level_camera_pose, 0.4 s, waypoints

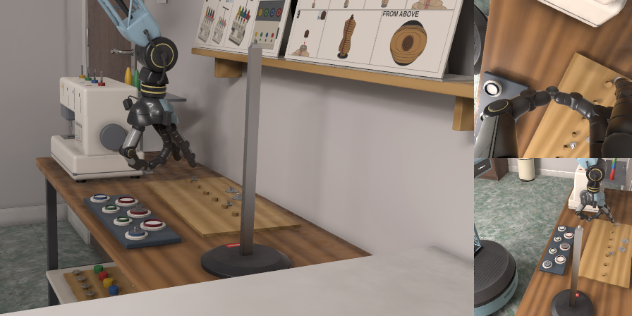R -200 351 1502, -6 100 8, 71 -1 70, 5, tips 0 -16 157, 30 116 164, 0 12 160, -30 116 164. Camera 418, 1 21 98, 100 -4 0
R450588626494600508571499570005t500500500i500500500m500500500r500500500

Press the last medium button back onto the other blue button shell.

R435588607492599506560500580003i500501499m500499500
